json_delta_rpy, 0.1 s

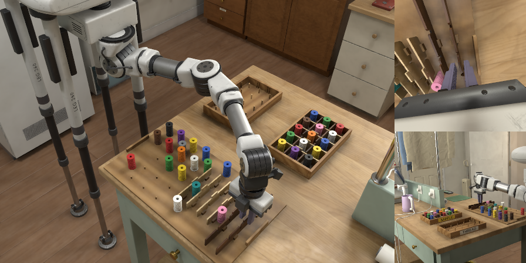R 905 -102 952, -1 0 -100, 100 0 -1, 17. Base. Camera 1236 -663 1874, -50 53 -69, 73 69 1

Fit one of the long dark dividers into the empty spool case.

{"arm": {"position": {"x": -0.4, "y": 0.1, "z": -3.5}}}
